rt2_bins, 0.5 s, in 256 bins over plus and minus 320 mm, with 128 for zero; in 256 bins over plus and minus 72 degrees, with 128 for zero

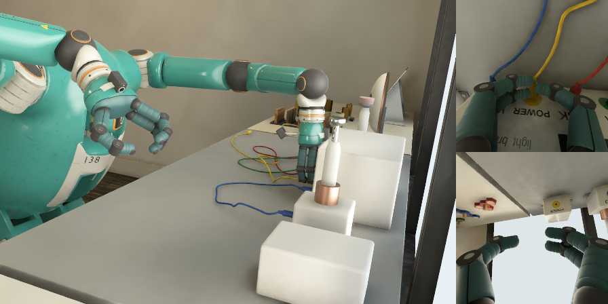R 508 -381 1003, 78 -25 -57, 30 95 1, 37, tips 0 -28 129, 12 27 130, -12 27 130. L 682 79 858, 11 -7 -99, 1 100 -7, 3, tips 0 13 132, 12 -6 132, -12 -9 133. Base. Camera 872 -971 1189, -35 90 -25, 92 38 8

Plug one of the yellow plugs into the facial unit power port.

0 128 128 128 128 128 128 181 128 128 128 128 128 128 128 128 128 131 128 128 128 128 128 255 128 128 128 128 128 128 128 128 128 128 128 128
